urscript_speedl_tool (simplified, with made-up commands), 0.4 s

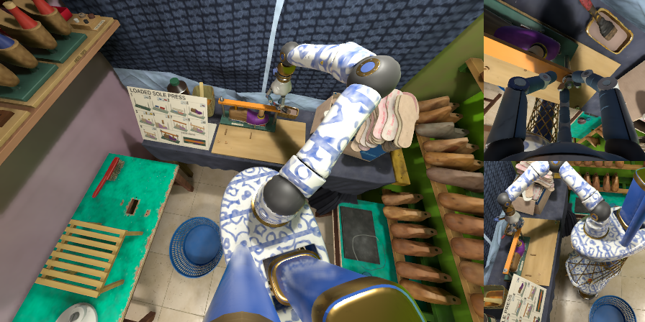R 177 631 599, 0 100 1, 96 0 -26, 28, tips 0 -22 147, 19 11 146, -19 11 147. Base. Head -15 66. Camera 1571, 0 91 41, 100 0 0

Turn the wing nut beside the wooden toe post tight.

speedl(in_tool([0.020, 0.008, 0.001, -0.01, 0.00, 2.08]), a=5)
rq_move(204)
set_thumb([0.000, 0.000, 0.000])
set_index([0.000, 0.000, 0.000])
set_middle([-0.002, 0.000, 0.001])
set_base([0.000, 0.000, 0.000])
set_head([0.00, 0.00])
